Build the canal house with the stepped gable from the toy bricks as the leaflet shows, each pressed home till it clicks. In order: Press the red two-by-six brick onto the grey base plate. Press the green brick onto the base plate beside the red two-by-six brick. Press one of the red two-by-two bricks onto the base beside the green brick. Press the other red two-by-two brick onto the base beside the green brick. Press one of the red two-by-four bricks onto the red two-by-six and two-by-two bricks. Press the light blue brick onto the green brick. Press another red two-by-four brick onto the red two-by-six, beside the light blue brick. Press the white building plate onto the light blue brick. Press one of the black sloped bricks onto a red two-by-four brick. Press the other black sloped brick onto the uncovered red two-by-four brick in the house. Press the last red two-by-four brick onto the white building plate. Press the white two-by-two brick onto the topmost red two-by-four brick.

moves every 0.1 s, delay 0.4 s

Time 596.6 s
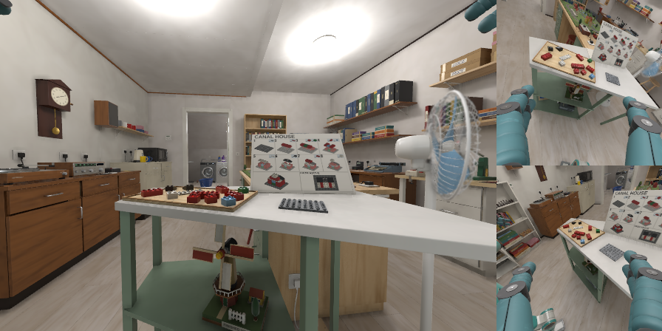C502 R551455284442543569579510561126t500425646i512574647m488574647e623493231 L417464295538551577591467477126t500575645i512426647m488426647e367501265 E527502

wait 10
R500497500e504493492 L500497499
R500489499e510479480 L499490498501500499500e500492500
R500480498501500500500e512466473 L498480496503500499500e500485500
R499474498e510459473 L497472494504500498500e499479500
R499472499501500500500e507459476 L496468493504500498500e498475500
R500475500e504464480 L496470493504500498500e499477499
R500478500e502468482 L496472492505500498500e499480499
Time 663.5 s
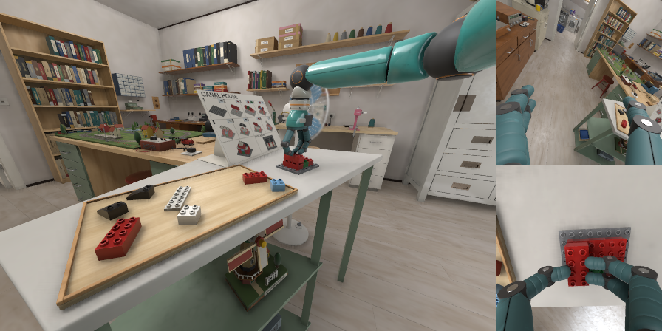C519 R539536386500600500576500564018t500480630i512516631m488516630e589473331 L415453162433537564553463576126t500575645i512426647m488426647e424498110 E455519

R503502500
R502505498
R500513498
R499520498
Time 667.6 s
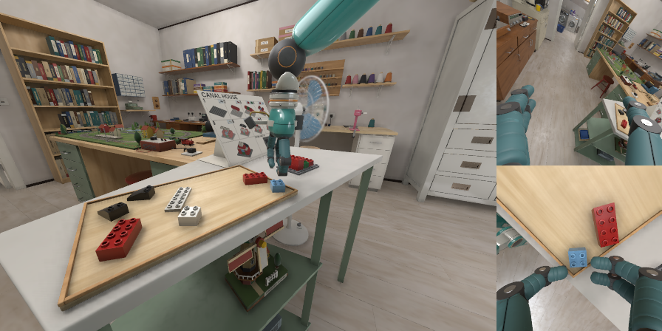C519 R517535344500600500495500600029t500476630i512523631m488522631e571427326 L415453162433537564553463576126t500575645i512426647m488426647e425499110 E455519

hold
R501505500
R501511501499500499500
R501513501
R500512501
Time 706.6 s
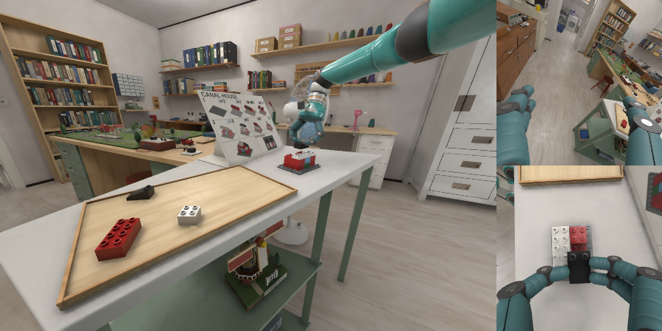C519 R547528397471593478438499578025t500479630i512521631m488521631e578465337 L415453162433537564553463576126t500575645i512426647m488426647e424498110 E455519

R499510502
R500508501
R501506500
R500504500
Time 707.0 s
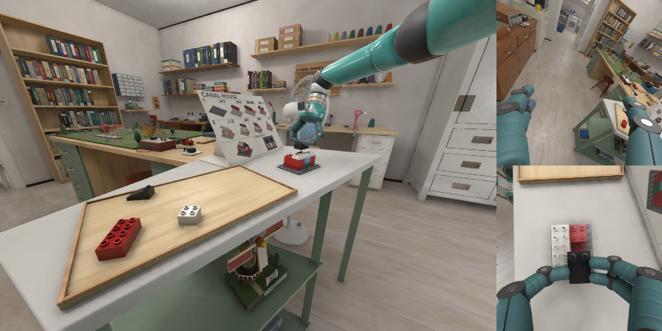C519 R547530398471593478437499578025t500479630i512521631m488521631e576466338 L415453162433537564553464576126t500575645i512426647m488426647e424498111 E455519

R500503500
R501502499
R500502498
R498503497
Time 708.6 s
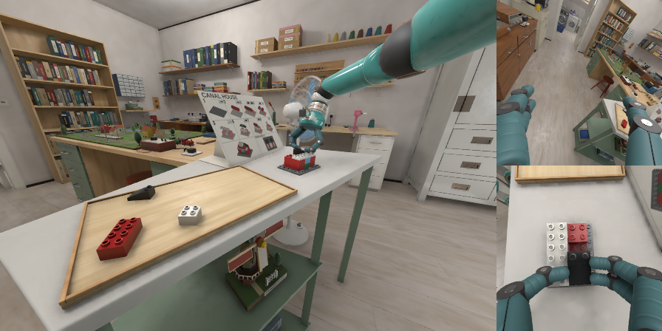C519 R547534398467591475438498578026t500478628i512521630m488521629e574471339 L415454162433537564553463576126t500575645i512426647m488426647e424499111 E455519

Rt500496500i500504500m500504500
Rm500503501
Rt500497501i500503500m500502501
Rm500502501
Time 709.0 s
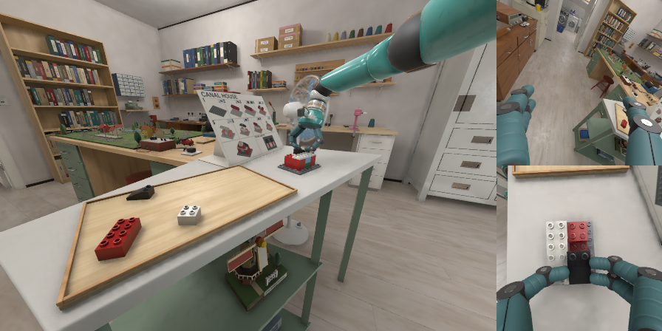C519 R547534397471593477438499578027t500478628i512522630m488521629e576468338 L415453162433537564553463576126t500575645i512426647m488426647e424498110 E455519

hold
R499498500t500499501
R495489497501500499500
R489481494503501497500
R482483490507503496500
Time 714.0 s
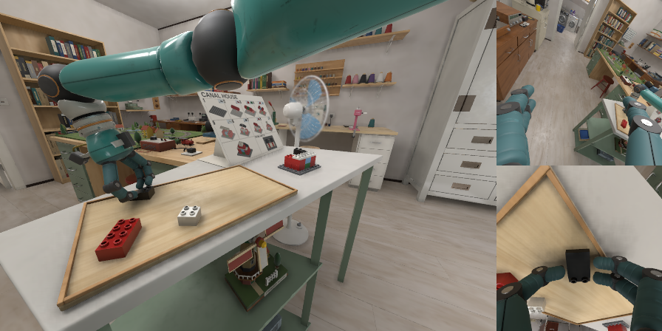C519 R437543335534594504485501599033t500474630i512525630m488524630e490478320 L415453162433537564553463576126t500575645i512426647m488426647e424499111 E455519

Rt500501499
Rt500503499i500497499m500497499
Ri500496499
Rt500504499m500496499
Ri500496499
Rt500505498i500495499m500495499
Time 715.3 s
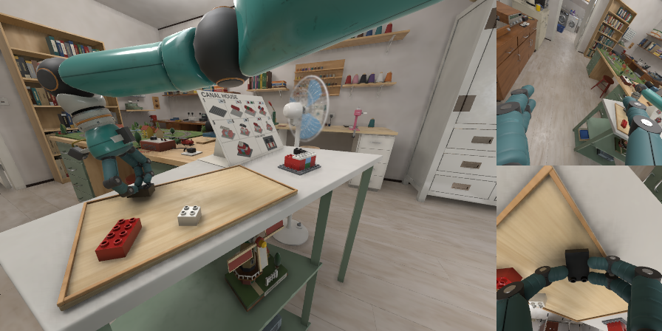C519 R437537335532595505484500599025t500477630i512519631m488519631e494475324 L415453162433537564553463576126t500575645i512426647m488426647e424498111 E455519

R530489513510494521500
R532492514512494522500t500511494i500491496m500491496
R534493515514493522500
R537493516515493521500
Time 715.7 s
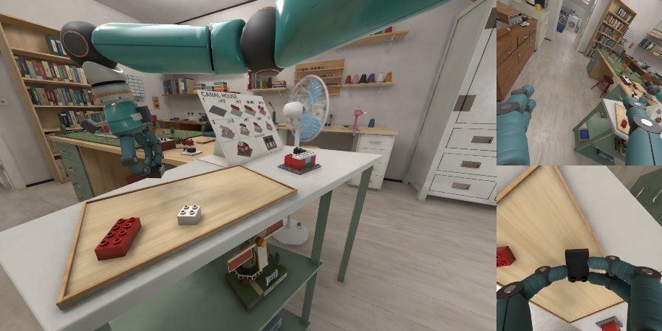C519 R446529340512598515481487597025t500477630i512519631m488519631e517470338 L415453162433537564553463576126t500575645i512426647m488426647e424498110 E455519

R540494518515493515500
R545494521514493507500
R548494525511493499500
R550495527509494493500
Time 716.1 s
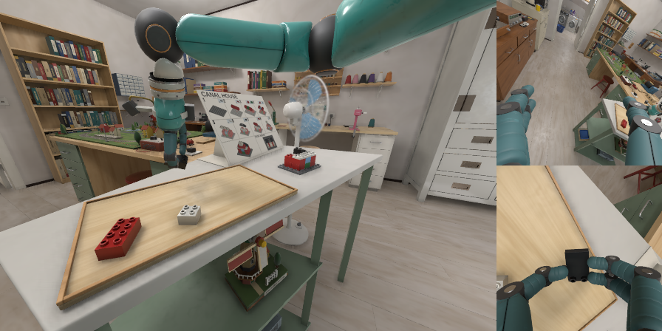C519 R459525347478592533480462590025t500477630i512519631m488519631e550468343 L415453162433537564553463576126t500575645i512426647m488426647e424498110 E455519

R550497527508495489500
R550498527507495488500
R549498527504496486500
R547498527500497483500
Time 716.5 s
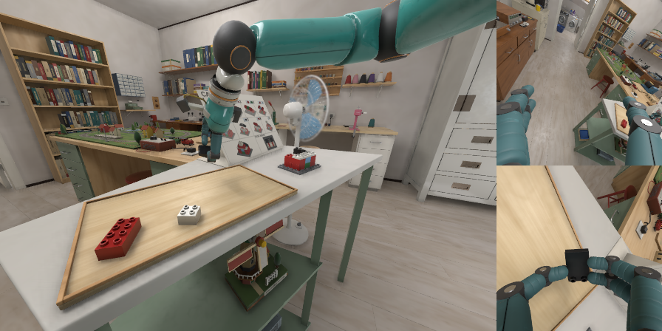C519 R479523357467582547474444579025t500477630i512519631m488519631e573460338 L415453162433537564553463576126t500575645i512426647m488426647e424498110 E455519

R543499526496498480500
R540500525492499478500
R537500523489499478500e492499504
R536501522486499478500
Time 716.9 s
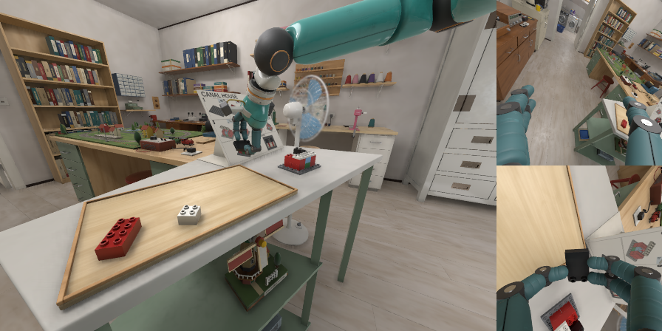C519 R501522369479583551458445572025t500477630i512519631m488519631e585451332 L415453162433537564553463576126t500575645i512426647m488426647e424498110 E455519

R537501522485499480500
R538504522486499483500
R535506521490499488500
R529512516494499493500
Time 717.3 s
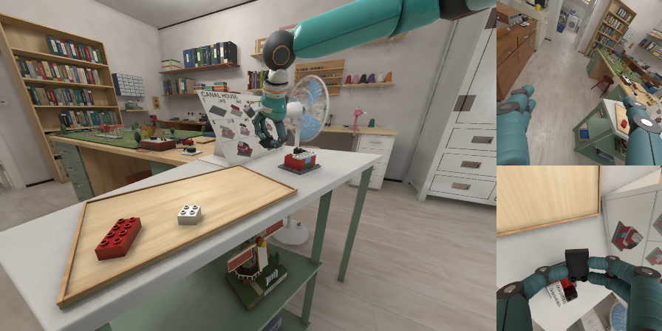C519 R519522379506592540443471577025t500477630i512519631m488519631e583451333 L415453162433537564553463576126t500575645i512426647m488426647e424498110 E455519

R519512510497499497500
R508507505
hold
hold
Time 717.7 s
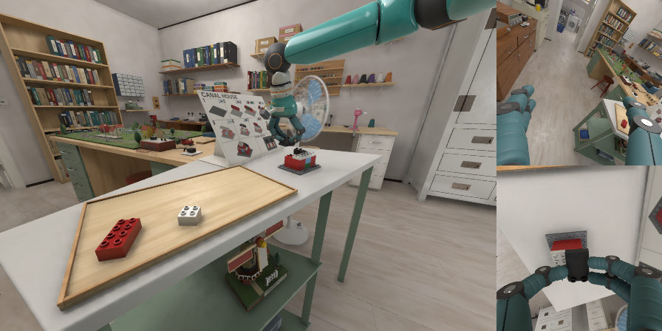C519 R534524388526594522438498579025t500477630i512519631m488519631e581453335 L415453162433537564553463576126t500575645i512426647m488426647e424499110 E455519

hold
hold
Rt500512494m500490496
R499500500
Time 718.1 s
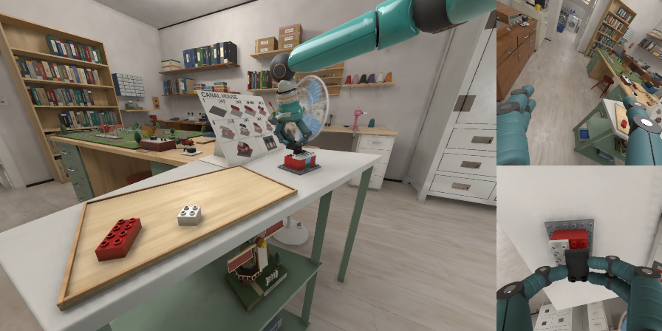C519 R538527390527594521438501578025t500477630i512519631m488519631e581454335 L415453162433537564553463576126t500575645i512426647m488426647e424498111 E455519

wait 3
R499505501501500499500
R498511502501500498500
R500513502500500498500
R502511502
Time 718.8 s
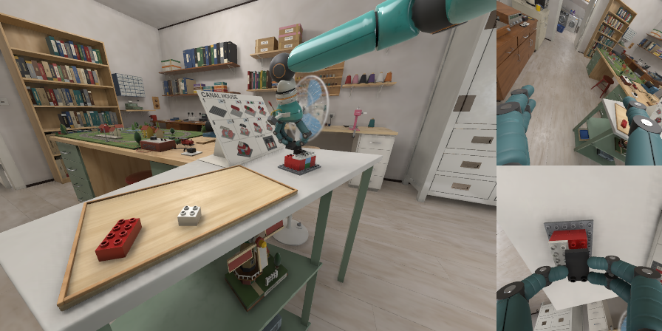C519 R538527390527594521438500578025t500477630i512519631m488519631e581454335 L415453162433537564553463576126t500575645i512426647m488426647e424498110 E455519

R502508502
R501505501
R501503499
R501502498
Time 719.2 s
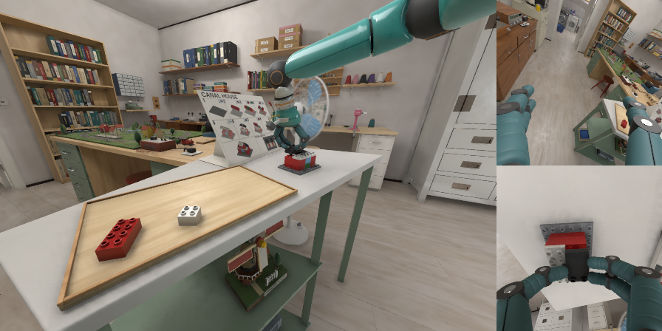C519 R537531391529593522438501578025t500477630i512519631m488519631e579456336 L415453162433537564553463576126t500575645i512426647m488426647e424498110 E455519

R501503499
R501505500501500499500
R501510499503500497500
R501515498504500495500
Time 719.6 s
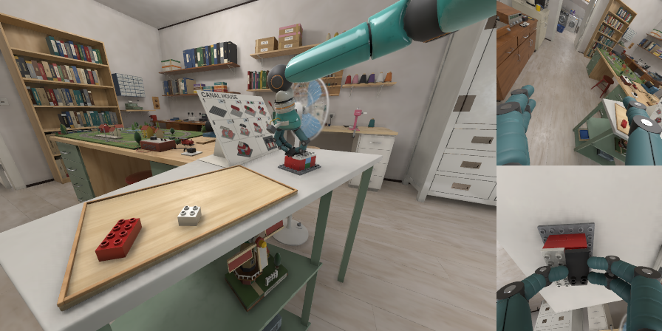C519 R538533391529593522438501578025t500477630i512519631m488519631e579457336 L415453162433537564553463576126t500575645i512426647m488426647e424498111 E455519

R501513499502500495500
R501512499
hold
hold
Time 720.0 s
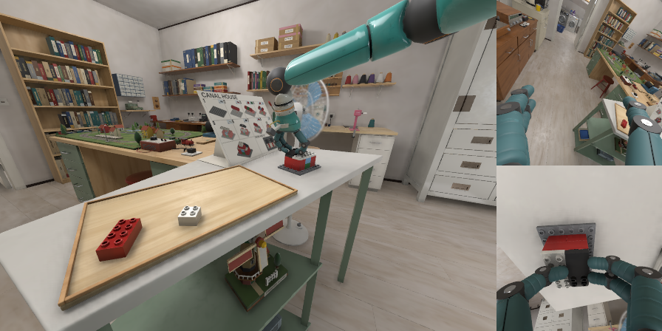C519 R538534391532591526438500578025t500477629i512519630m488519631e578458337 L415454162433537564553463576126t500575645i512426647m488426647e424499111 E455519

R501507499497500502500
R501502500496500504500t500509497i500492498m500493497
R501500500496499504500t500503499i500497499m500497499
R501499500t500499500i500501500m500501500
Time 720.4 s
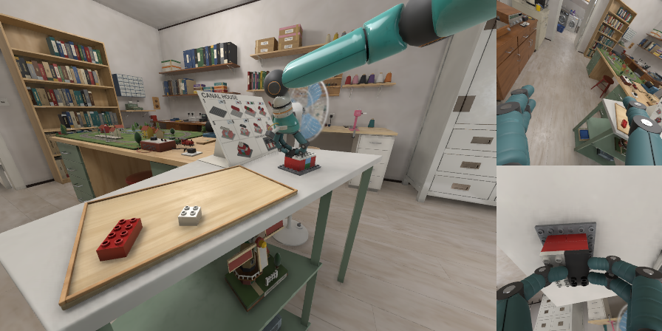C519 R538534391534590526438501578025t500476629i512519629m488519631e578458337 L415454162433537564553463576126t500575645i512426647m488426647e424499111 E455519

R501499500499500501500t500498499i500502499m500502500
Rt500496499i500504499m500504500
Rt500498500i500504500m500506500
Ri500504501m500504500
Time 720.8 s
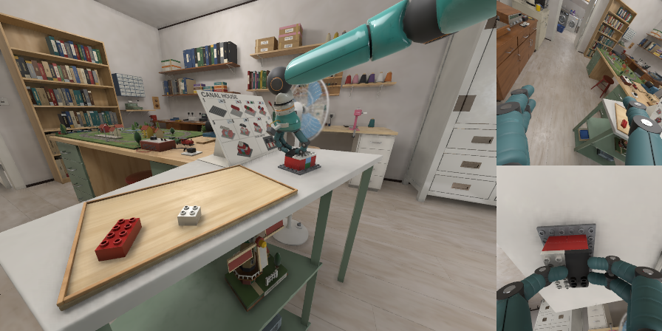C519 R538534390530593522437501578025t500476630i512519630m488519631e579457336 L415453162433537564553463576126t500575645i512426647m488426647e424498110 E455519

hold
hold
R495489495500499501500t500502500i500499500m500499499
R489480488501497502500
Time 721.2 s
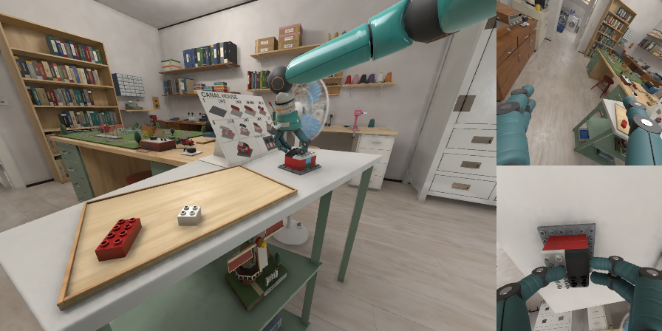C519 R538534390529593522438501578033t500474629i512523630m488524631e579457336 L415453162433537564553463576126t500575645i512426647m488426647e424498110 E455519

R478481476504494505500t500502500m500499500
R469490466507490509500
R466496463510487512500
R467497462512486514500
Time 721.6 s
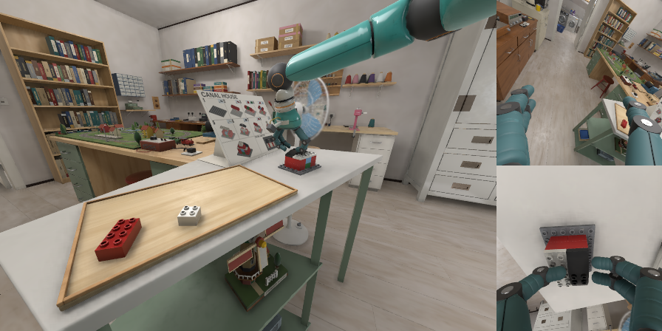C519 R536529388527593523436500577031t500475629i512523630m488524630e580455335 L415453162433537564553464576126t500575645i512426647m488426647e424498110 E455519

R467498462512485515500
R466499461512483515500
R464500460509482511500
R462500459505482506500
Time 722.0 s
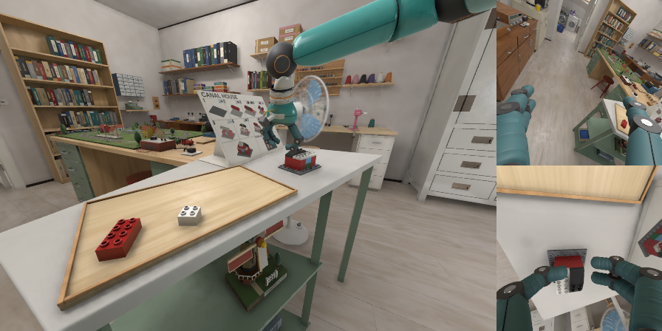C519 R522526374507592540425478563030t500476629i512523630m488523631e586450331 L415453162433537564553464576126t500575645i512426647m488426647e424498110 E455519

R460500459499482501500e481510513
R460500460494482497500e474514517
R460500460493482495500e468516519
R460502459494482495500
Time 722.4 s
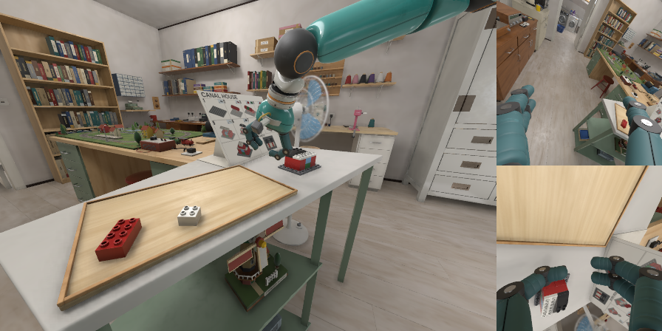C519 R506526357480584550418458538030t500476629i512523630m488523631e587450330 L415453162433537564553463576126t500575645i512426647m488426647e424498111 E455519

R459503458495482495500
R459500459495483495500
R459503460493484492500
R459503462491485488500
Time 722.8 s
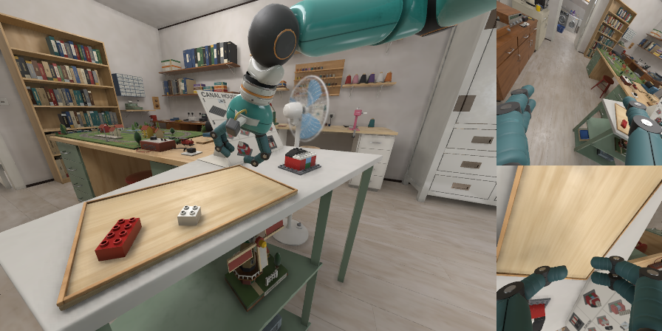C519 R488525339473589536408466518030t500476629i512523630m488523631e573456338 L415453162433537564553463576126t500575645i512426647m488426647e424497110 E455519

R460504462489486486500e434510501
R461505462489487485500
R462507463490489486500
R465511465491491487500
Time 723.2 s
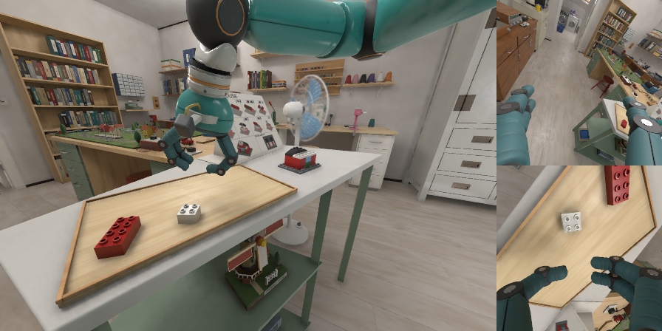C519 R470526321478595521402478497030t500476629i512523630m488523631e549464344 L415452162433537564553464576126t500575645i512426647m488426647e424497110 E455519

R473515474494493492500
R482518483496496496500
R492514492498498499500
R498505497
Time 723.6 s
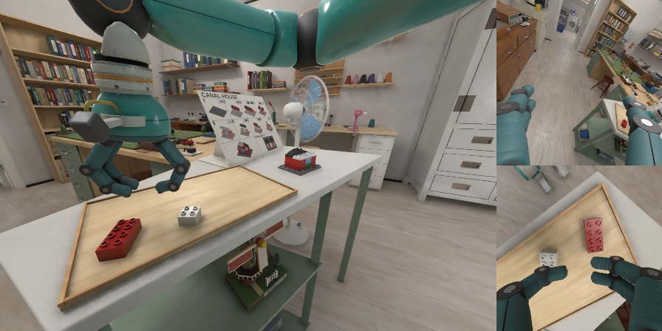C519 R455530305497600503402498482030t500476629i512523630m488523631e522470339 L415453162433537564553464576126t500575645i512426647m488426647e424499111 E455519

hold
hold
R501506501
R502512501500499500500
